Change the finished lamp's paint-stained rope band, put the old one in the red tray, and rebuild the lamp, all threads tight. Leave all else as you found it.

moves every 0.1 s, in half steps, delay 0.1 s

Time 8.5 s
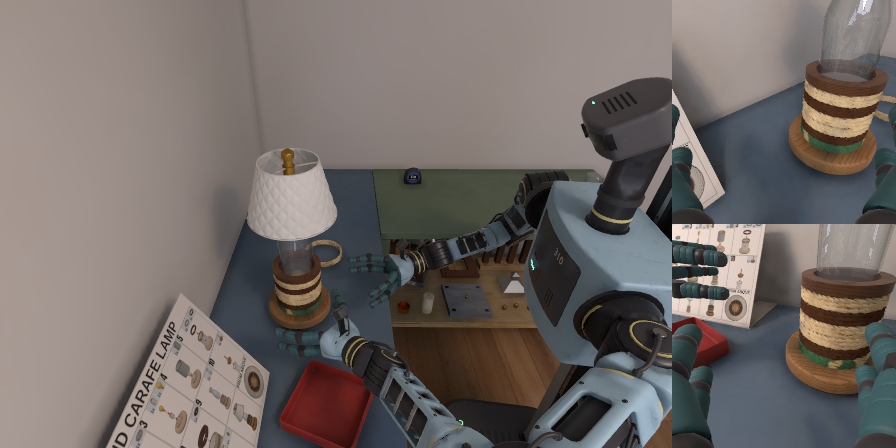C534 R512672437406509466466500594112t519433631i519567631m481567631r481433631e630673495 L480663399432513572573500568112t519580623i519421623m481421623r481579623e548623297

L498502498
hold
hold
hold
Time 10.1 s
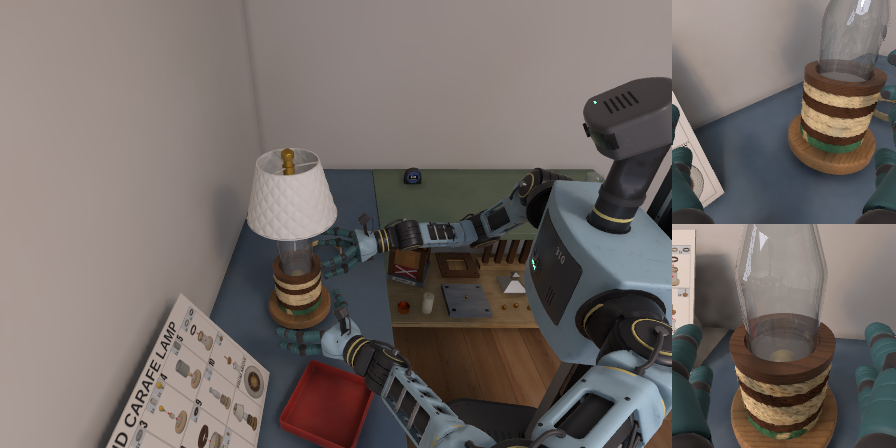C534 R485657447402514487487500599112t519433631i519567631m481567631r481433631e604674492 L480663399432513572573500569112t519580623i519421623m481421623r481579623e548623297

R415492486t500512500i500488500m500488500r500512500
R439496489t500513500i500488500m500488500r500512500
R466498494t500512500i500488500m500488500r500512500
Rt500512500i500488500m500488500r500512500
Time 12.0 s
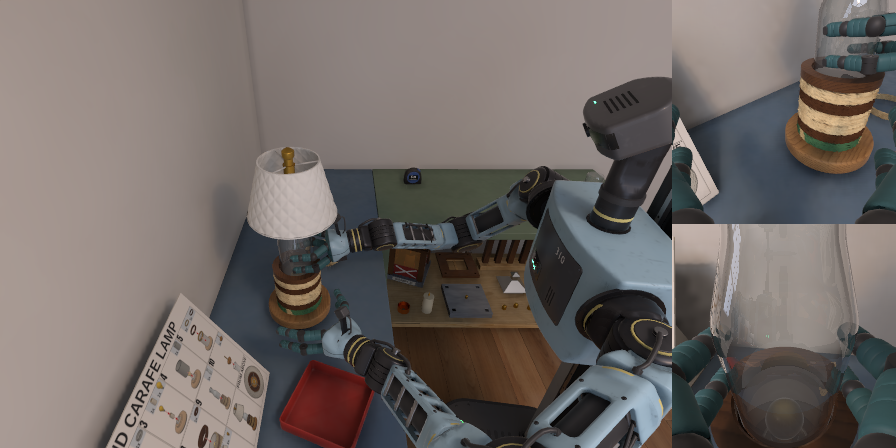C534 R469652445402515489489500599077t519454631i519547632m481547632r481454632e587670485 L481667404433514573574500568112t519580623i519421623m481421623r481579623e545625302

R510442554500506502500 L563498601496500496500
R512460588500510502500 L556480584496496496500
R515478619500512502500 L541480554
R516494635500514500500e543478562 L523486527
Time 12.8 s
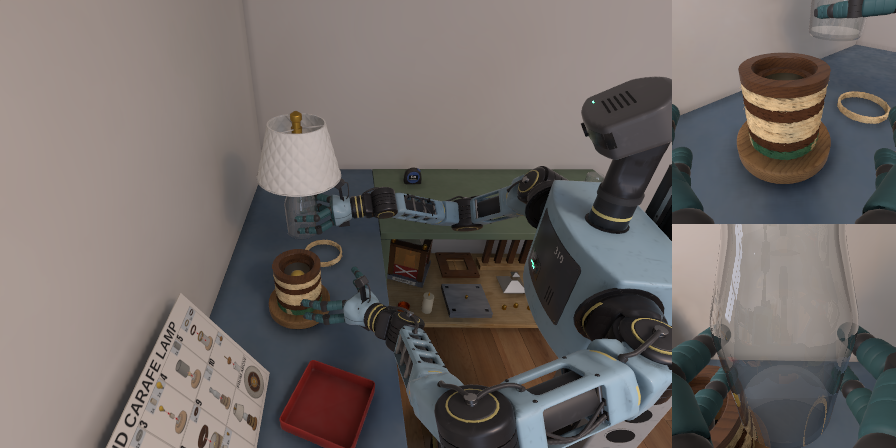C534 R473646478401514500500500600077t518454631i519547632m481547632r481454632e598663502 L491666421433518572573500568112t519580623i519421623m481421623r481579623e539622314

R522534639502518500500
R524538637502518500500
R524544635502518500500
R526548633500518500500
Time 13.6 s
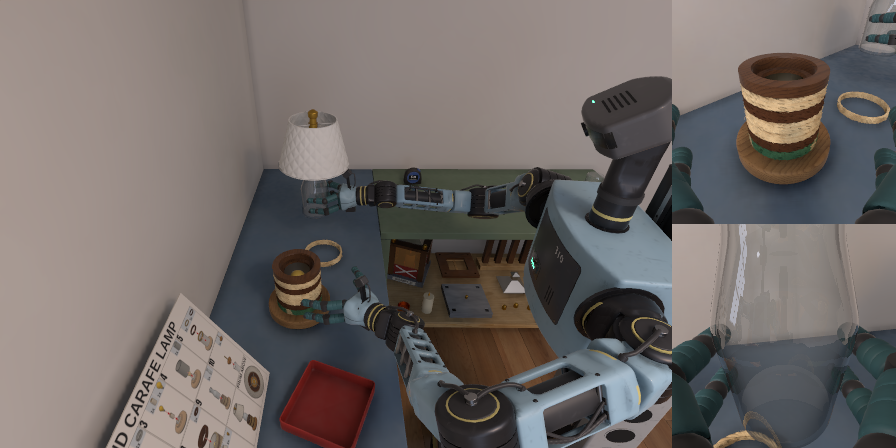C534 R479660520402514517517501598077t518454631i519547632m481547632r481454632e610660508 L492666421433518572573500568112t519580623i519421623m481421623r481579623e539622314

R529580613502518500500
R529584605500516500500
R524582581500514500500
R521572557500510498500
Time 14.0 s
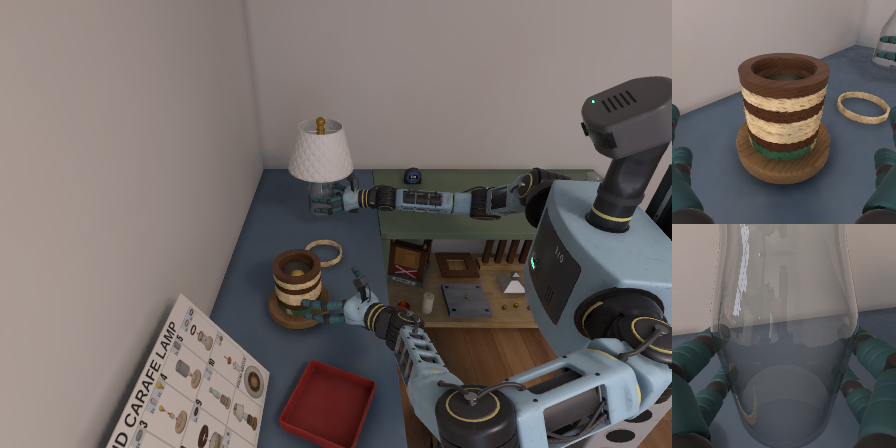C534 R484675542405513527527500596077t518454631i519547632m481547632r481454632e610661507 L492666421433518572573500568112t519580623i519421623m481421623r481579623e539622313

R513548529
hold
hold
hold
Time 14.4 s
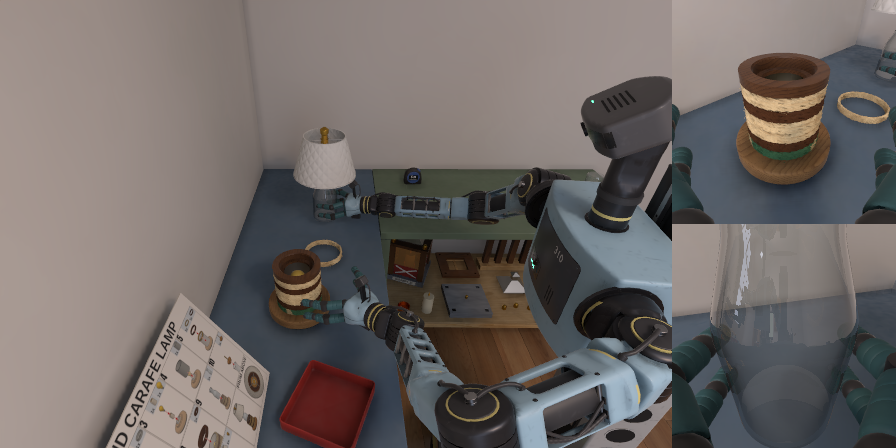C534 R485683548405514529530500595077t518454631i519547632m481547632r481454632e609663505 L491666421433518572573500568112t519580623i519421623m481421623r481579623e539622313

hold
hold
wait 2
R504490494 L504498496
hold
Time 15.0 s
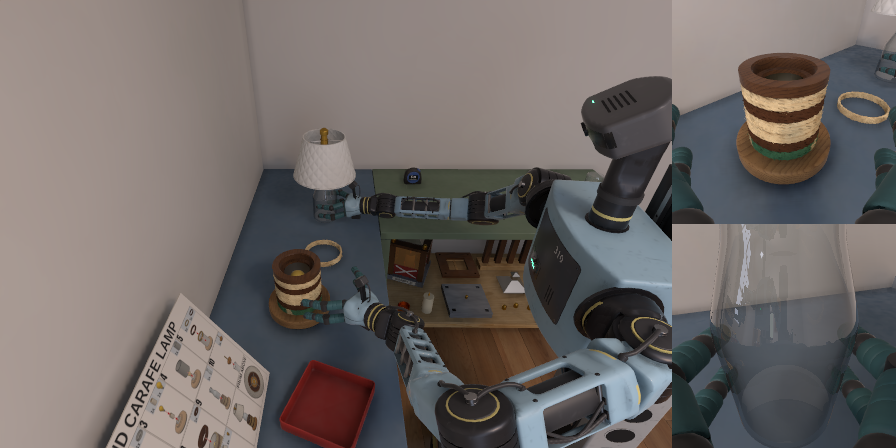C534 R485684548406514530530500595077t518454631i519547632m481547632r481454632e609663505 L492666421433518572573500568112t519580623i519421623m481421623r481579623e539622313

R504490494
hold
R502492496
L502496496
hold
R502504496
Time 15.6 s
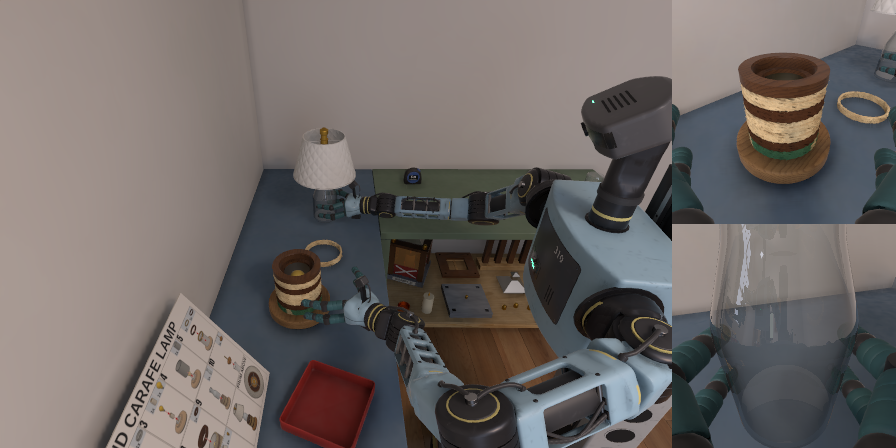C534 R485683547406514530530500595077t518454631i519547632m481547632r481454632e609663505 L492666421433518572573500568112t519580623i519421623m481421623r481579623e539622313

R504524496 L504498496
R504538496
R504540496
R502528496
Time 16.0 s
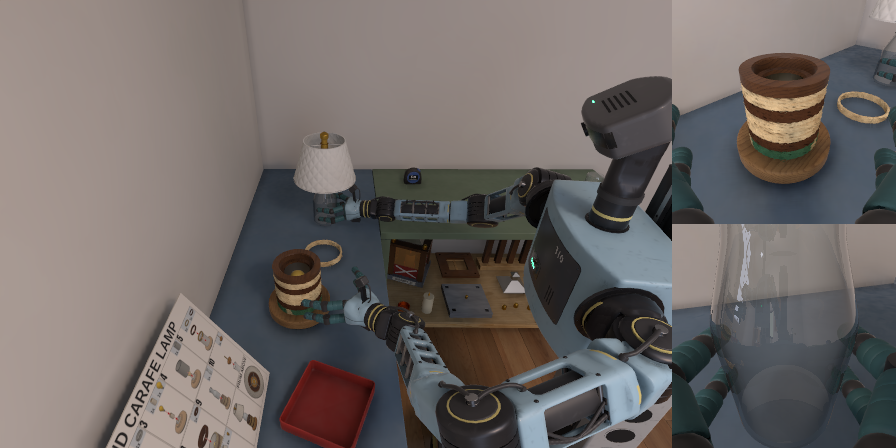C534 R485689547406514530530500595077t518454631i519547632m481547632r481454632e608665503 L492666421433518572573500568112t519580623i519421623m481421623r481579623e539622313

hold
R504504496t500517499i500473498m500473498r500526498
R504500498t499500500i500499500m500499500r500499500
Rt500498500i500502500m500502500r500498500 L502498498
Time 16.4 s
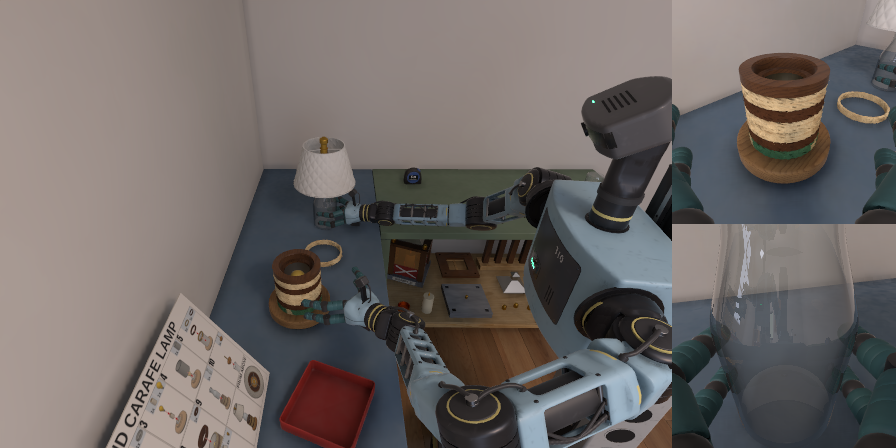C534 R485691547406514530530500595078t518453631i519547632m481547632r481453632e607666502 L492666421433518572573500568112t519580623i519421623m481421623r481579623e539622313

Rt500496500i500504500m500504500r500496500
Rt500490500i500510500m500510500r500490500
Rt500484500i500515500m500516500r500485500
Rt500489500i500510499m500510499r500489499
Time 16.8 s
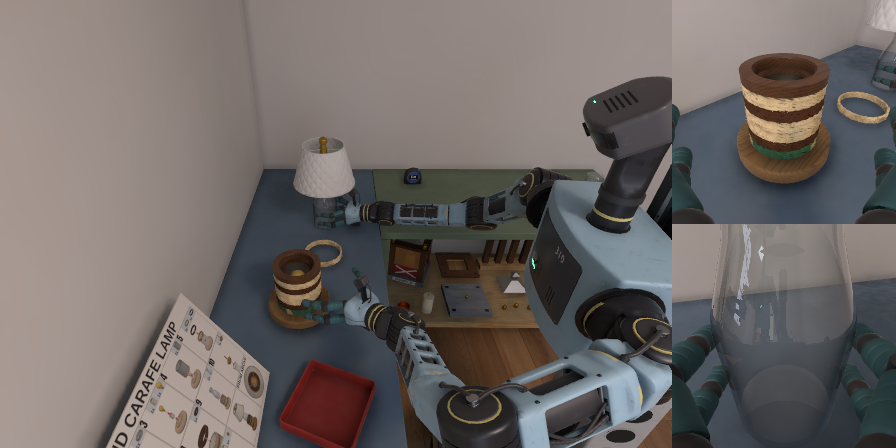C534 R485691547406514530530500595100t518441631i519558632m481558632r481443632e607666502 L492666421433518572573500568112t519580623i519421623m481421623r481579623e539622313

Rt500496500m500504499r500495499
Rt500501500
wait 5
R502498500
hold
hold
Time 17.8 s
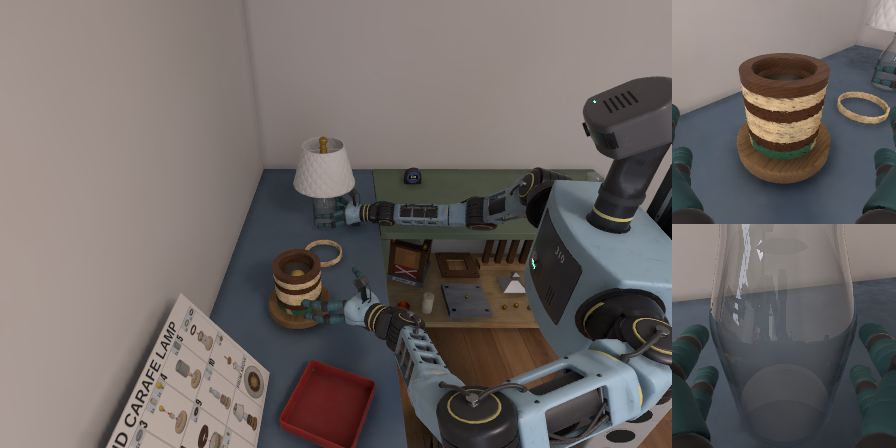C534 R485691547406514530530500595108t518438631i519562631m481562631r481438631e607666502 L492666421433518572573500568112t519580623i519421623m481421623r481579623e539622313

hold
R520494491 L487512513
R541490484 L471524529
R565486477 L454540550
R579482474 L443552563
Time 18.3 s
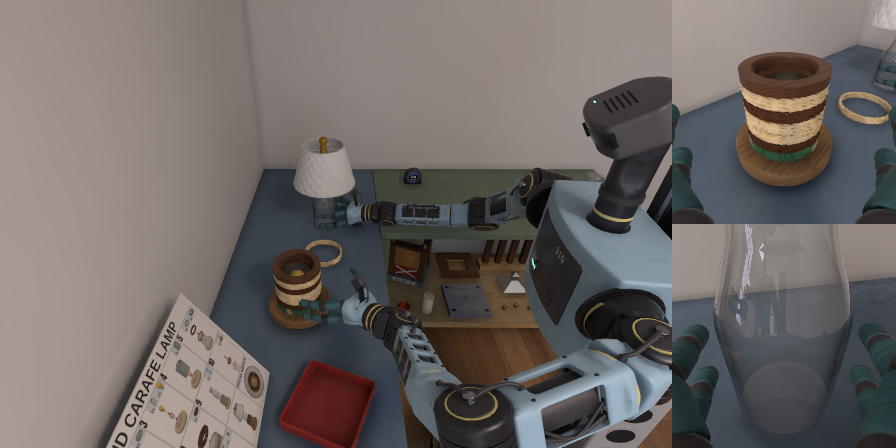C534 R488691546406514530530500595108t518438631i519562631m481562631r481438631e610666502 L490667423433518572573500568112t519580623i519421623m481421623r481579623e538623316

R577480476 L435558571
R565482479 L433560573
R541488486 L437556567
R522492491 L445550559
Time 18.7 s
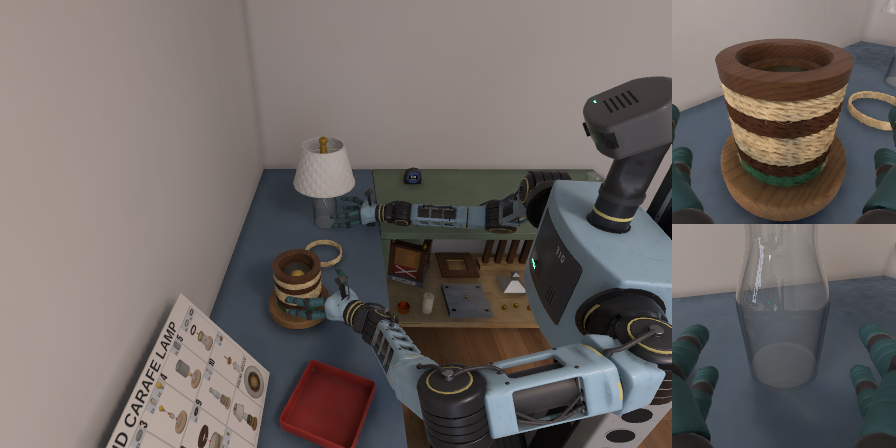C534 R500688543406515530530500595108t518438631i519562631m481562631r481438631e625668501 L478677435433517572573500568112t519580623i519421623m481421623r481579623e536633333

L458540544
L471528531
L485516517
hold
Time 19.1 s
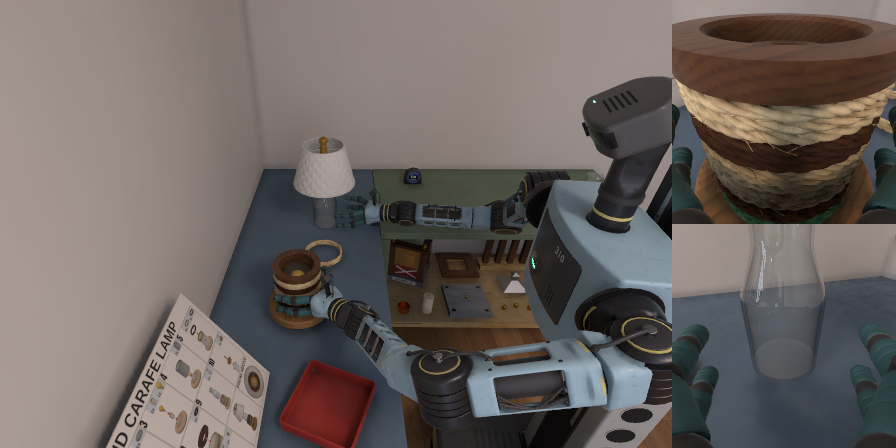C534 R502688542406514530530500595108t518438631i519562631m481562631r481438631e626669501 L471684443433518572573500568112t519580623i519421623m481421623r481579623e537638342

hold
Lt500494504i500506504m500506504r500494504
Lt500488508i500512508m500512508r500487508
Lt500488507i500512507m500512507
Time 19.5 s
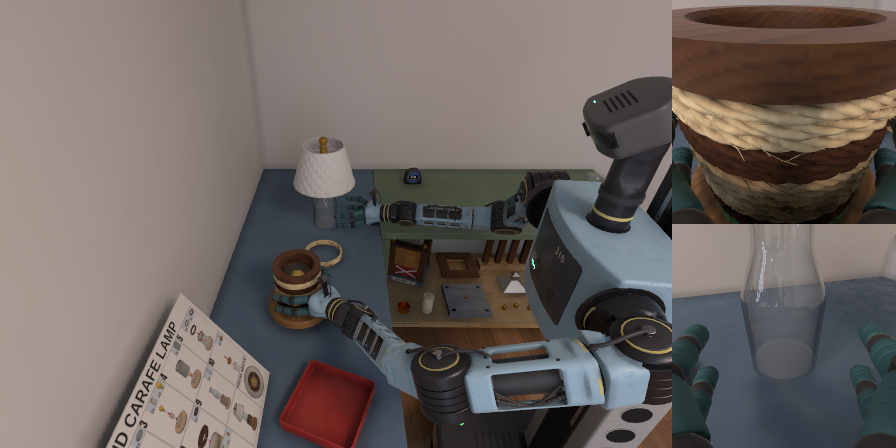C534 R502688542406514530530500595108t518438631i519562631m481562631r481438631e626669501 L471684444433518572573500568112t519578624i519422624m481422624r481578624e537639343

Lt500487505i500512505m500512505r500488505
L500498498t500495502i500507503m500505502r500495502
Lt500488504i500521506m500517505r500482505
Lt500479505i500535507m500532506r500468506
Lt500475506i500539507m500535506r500464506
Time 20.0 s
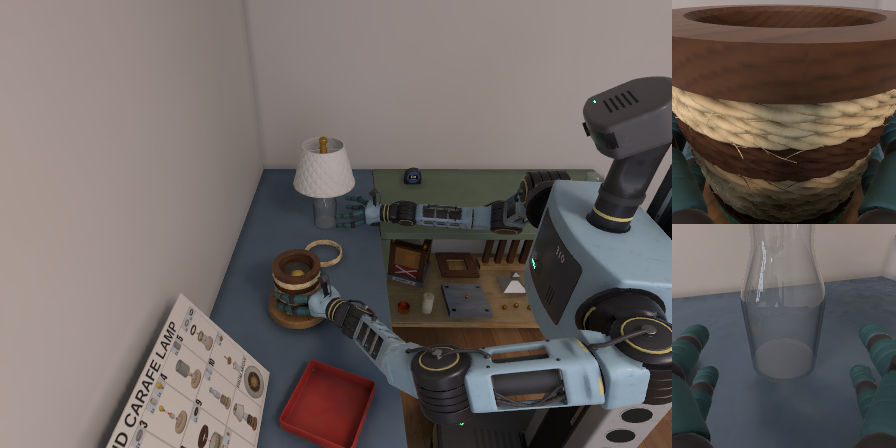C534 R502688542406514530530500595108t518438631i519562631m481562631r481438631e626669501 L471684444433518572573500568112t519569629i519431629m481433630r481567630e537639343

Li500537507
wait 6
R511490469500498500500t500489496i500511496m500512496r500489496 L502486498
R517480441500494498500t500483492i500517492m500518492r500483492 L502470498
R524470407500490496500e546500490 L502448496
R527462385500486494500i500509495r500491495e548496492 L502430496
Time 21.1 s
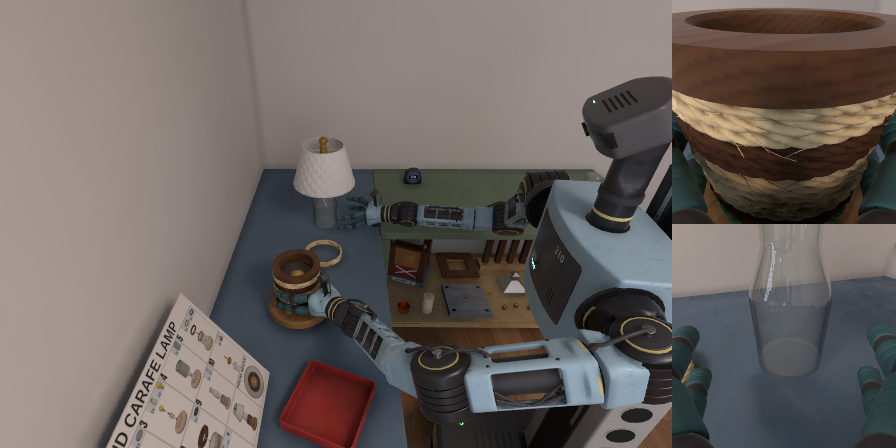C534 R503686537405515528529500596112t518425626i519573626m481574626r481427626e630669499 L470682444433518572573500568112t518567629i519431629m481434630r481566630e537636342

R524462371498484494500e544496492 L502418498
R520464365498482494500 L502414498
R514468361498480494500 L502412498
R508470360500478494500 L502412498
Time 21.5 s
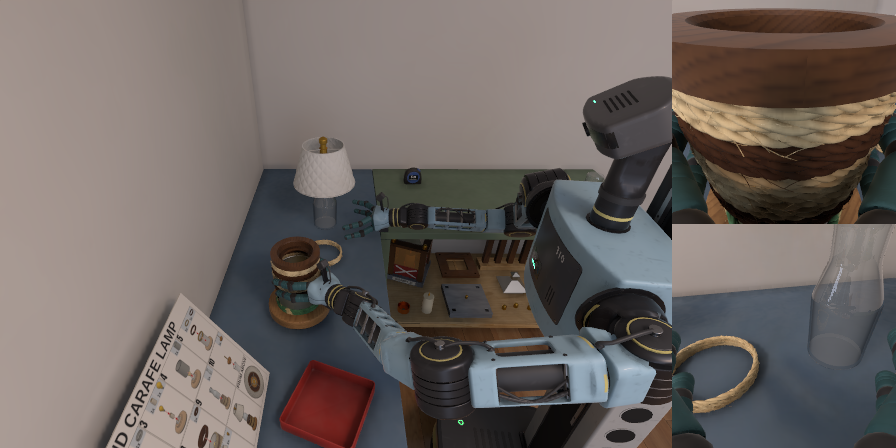C534 R507682519404518522522500598112t518421623i519579623m481579623r481421623e636669498 L470671443433518572573500568112t518567630i519431629m481434630r481566630e535629340

R501474358500476494500 L500418494500502500500
R497478356500474496500e490504500 L495426486500506500500
R491482356500474496500e478506501 L487430469500514502500
R487484356500474496500 L476432449502520502500
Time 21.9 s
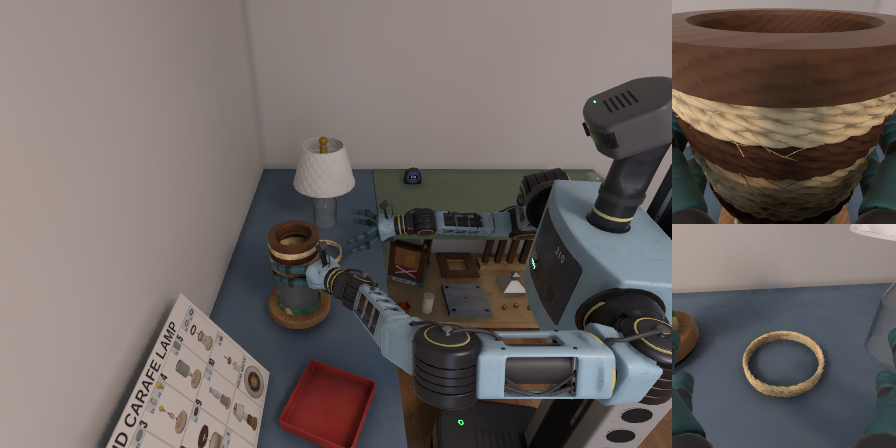C534 R507678497403522510511500599112t518421623i519579623m481580623r481421623e637670496 L470658443433518572574500568112t518567630i519431629m481434630r481566630e534619337

R481488357500474496500 L465434428502526500500
R476492359500472496500 L458436414502526500500
R468496361500470496500e434514495 L456440406500524500500
R464500366500470496500e426512493 L455442402500520500500
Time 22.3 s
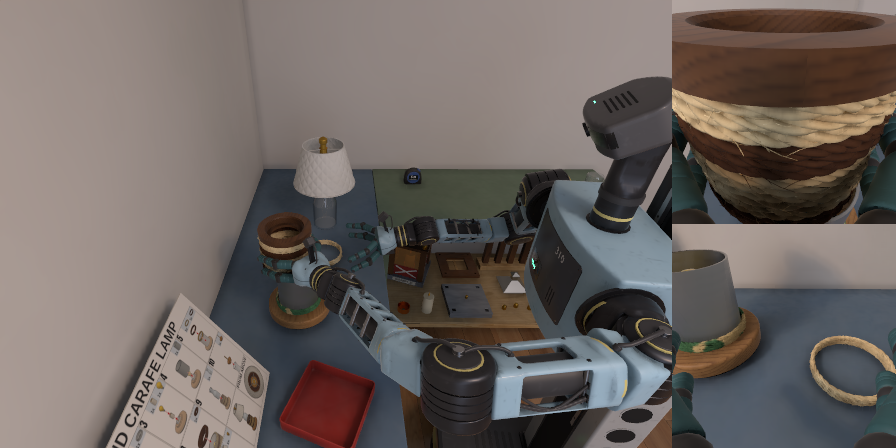C534 R504676474403524497497500600112t518421623i519579623m481580623r481421623e631673494 L466648434443517580582500558112t518567630i519431629m481434630r481566630e535617326

R465502383500474496500e428510493 L455442402500516500500
R468504403500478498500 L455444402500512502500
R479504437 L457444402
R488500466500490500500 L460444406
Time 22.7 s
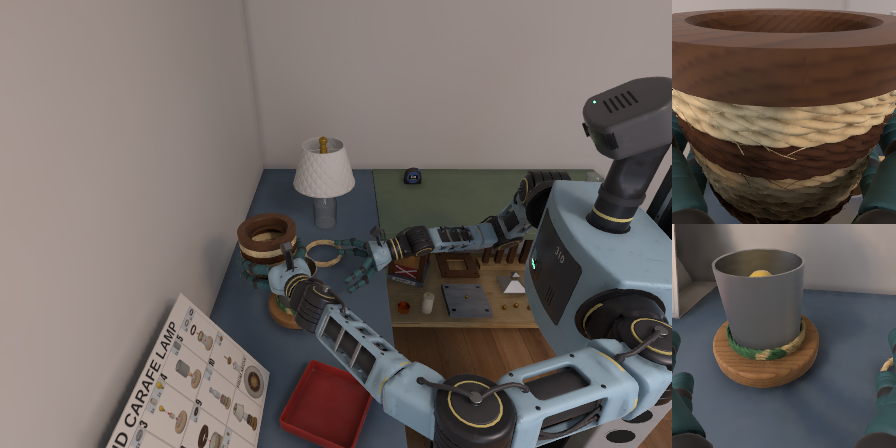C534 R498677453405526483482500598112t518421623i519579623m481580623r481421623e619676491 L457638417452518586587500549112t518567630i519431629m481434630r481566630e538622314

L466448413500496500500
L471454427500492500500
L482468451
L491482474
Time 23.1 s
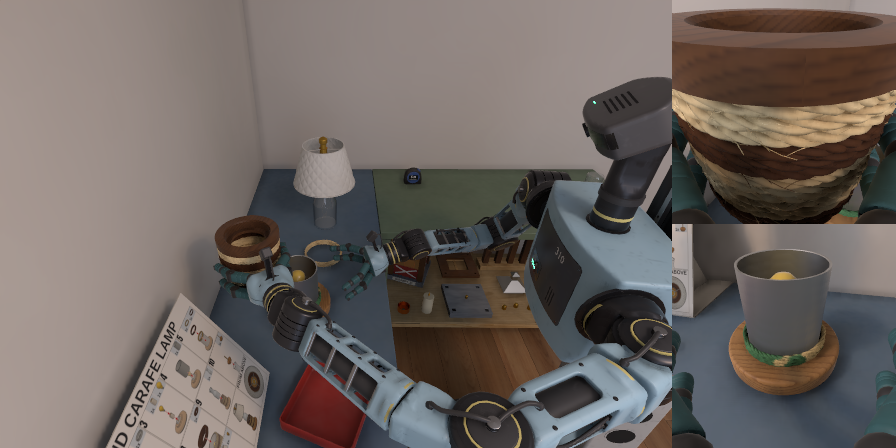C534 R497677451405526480479500598112t518421623i519579623m481580623r481421623e618676492 L452631405451518585587500550112t518567630i519431629m481434630r481566630e540620310

hold
hold
hold
hold
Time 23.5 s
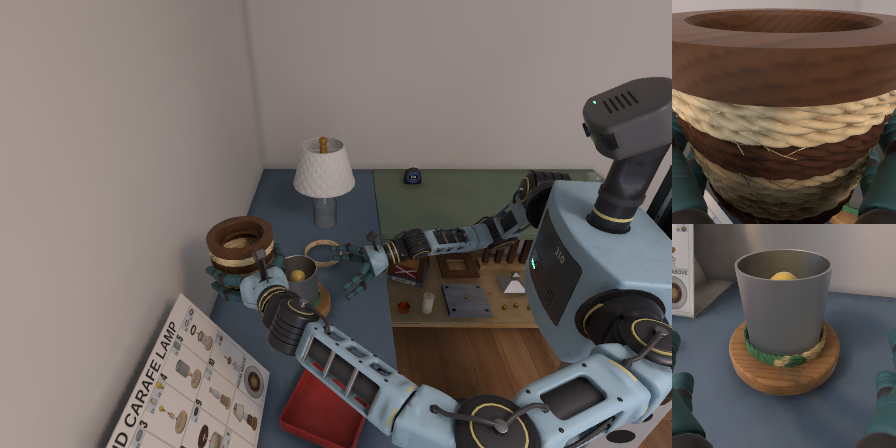C534 R496677451406526480479500598112t518421623i519579623m481580623r481421623e618676492 L450629401450518584586500551112t518567630i519431629m481434630r481566630e540619309

hold
hold
R502500502 L504498502
hold
hold
R504500500
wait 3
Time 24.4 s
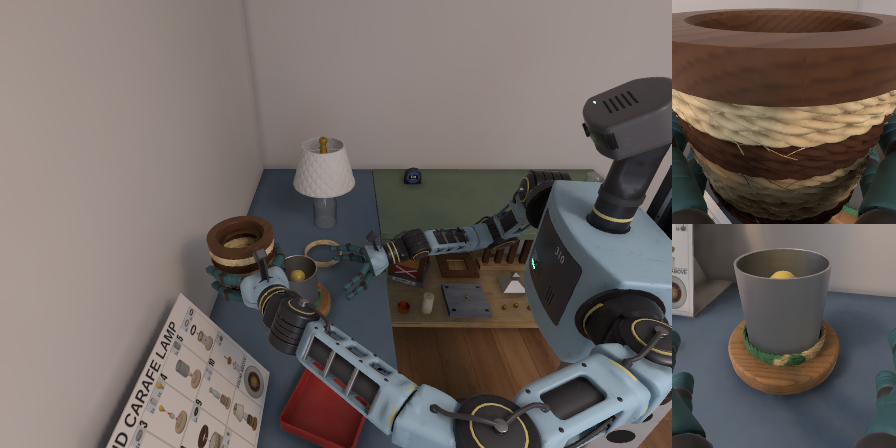C534 R497677451406526480479500598112t518421623i519579623m481580623r481421623e618676492 L450629402450518584586500551112t518567630i519431629m481434630r481566630e540619309

R476508493
R447520486500502500500
R413532480
R395540477
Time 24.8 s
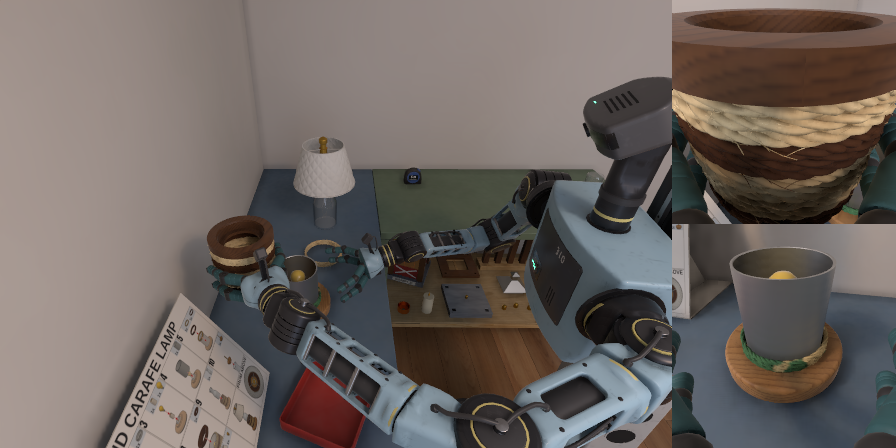C534 R492679450405526480480500598112t518421623i519579623m481580623r481421623e615677490 L451629402449518584586500551112t518567630i519431629m481434630r481566630e540619309

R391542477e402500452
R399540477e408492456
R421532482e424490465
R443522487
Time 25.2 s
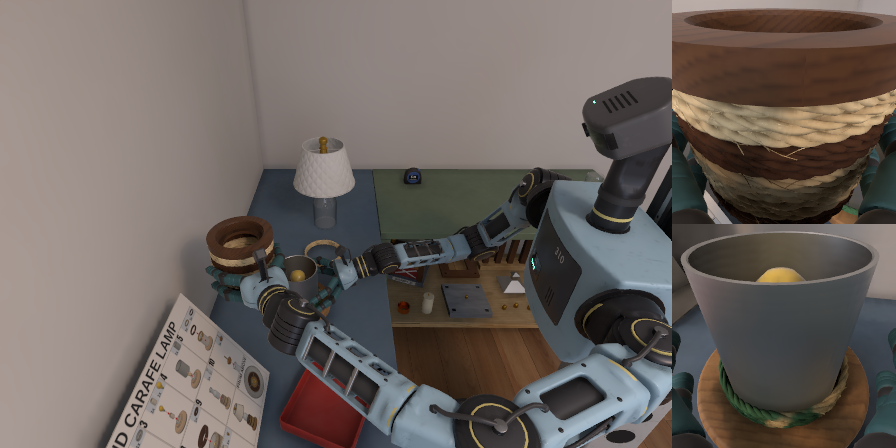C534 R473686446405526481480500598112t518421623i519579623m481580623r481421623e598677481 L450629402449518584586500551112t518567630i519431629m481434630r481566630e540619309

R468512493
hold
hold
Rt500506504i500494504m500492505r500506504
